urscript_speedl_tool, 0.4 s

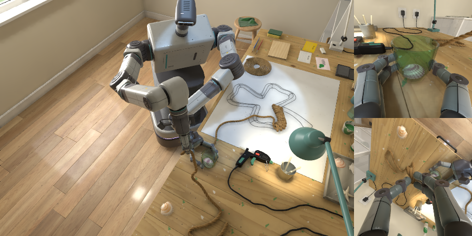R 12 707 435, 16 93 -32, -8 34 94, 4, tips 0 -13 147, 12 9 148, -12 8 147. L 111 916 493, 57 17 -80, -82 0 -58, 62, tips 0 42 146, 12 -40 146, -12 -36 146. Camera 945, -3 77 63, 100 4 0

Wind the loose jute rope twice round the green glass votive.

speedl(in_tool([-0.036, -0.056, -0.132, 0.39, -0.07, -0.60]), a=5) # right
rq_move(255) # right
set_thumb([0.000, 0.000, 0.000]) # right
set_index([0.000, 0.000, 0.000]) # right
set_middle([0.000, 0.000, 0.000]) # right
speedl(in_tool([0.000, 0.000, 0.000, 0.00, 0.00, 0.00]), a=5) # left
rq_move(160) # left
set_thumb([0.000, 0.000, 0.000]) # left
set_index([0.000, 0.000, 0.000]) # left
set_middle([0.000, 0.000, 0.000]) # left
